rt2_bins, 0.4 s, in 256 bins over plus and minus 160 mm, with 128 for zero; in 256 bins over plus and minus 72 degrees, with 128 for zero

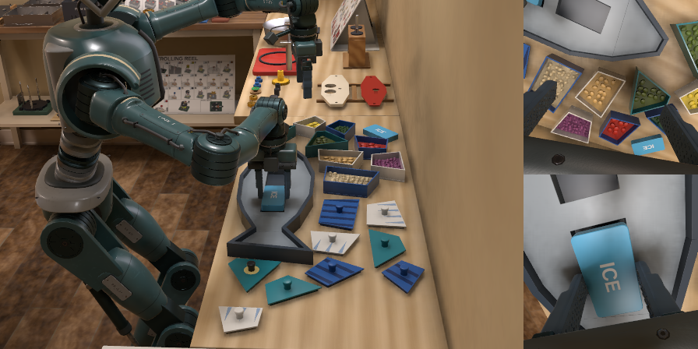R 409 -160 48, 0 0 -100, 98 -18 0, 52. L 513 43 237, 0 0 -100, 0 100 0, 110. Base. Camera 287 -1633 847, 6 89 -45, 100 -9 -4

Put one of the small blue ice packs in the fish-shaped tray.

0 128 128 120 128 128 128 157 128 128 128 128 128 128 0 128 128 128
